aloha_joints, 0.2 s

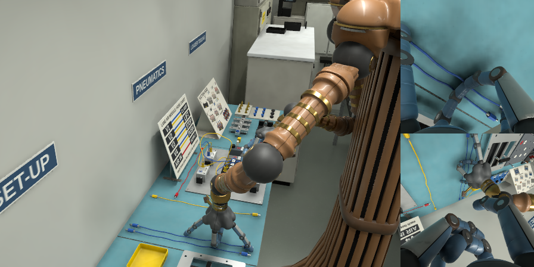R joints -16 -27 -27 136 -4 -63 -11, 383 119 288, 52 53 -67, 47 47 74, 0, tips 0 29 136, 30 0 179, 0 -24 90, -30 0 179. L joints 60 64 -139 98 -132 52 -28, 462 298 3, 0 0 -100, -5 -100 0, 0, tips 0 6 162, 136 0 166, 0 -7 162, -136 0 166. Torso joints 655. Base. Camera 252 1447 1071, 22 -87 -44, -97 -26 2
[1.040, 1.123, -2.424, 1.709, -2.298, 0.912, -0.489, 0.00, 0.000, 0.006, 0.162, 0.136, 0.000, 0.166, 0.000, -0.007, 0.162, -0.136, 0.000, 0.166, -0.275, -0.473, -0.463, 2.374, -0.074, -1.108, -0.184, 0.00, 0.000, 0.029, 0.136, 0.030, 0.000, 0.179, 0.000, -0.024, 0.090, -0.030, 0.000, 0.179, 0.655, 0.000, 0.000, 0.000]

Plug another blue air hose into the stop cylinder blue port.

[1.047, 1.161, -2.412, 1.767, -2.283, 0.939, -0.474, 0.00, 0.000, -0.013, 0.144, 0.128, 0.000, 0.172, 0.000, 0.022, 0.133, -0.127, 0.000, 0.171, -0.275, -0.474, -0.463, 2.375, -0.074, -1.108, -0.184, 0.00, 0.000, 0.037, 0.119, 0.030, 0.000, 0.178, 0.000, -0.022, 0.103, -0.030, 0.000, 0.179, 0.655, 0.000, 0.000, 0.000]
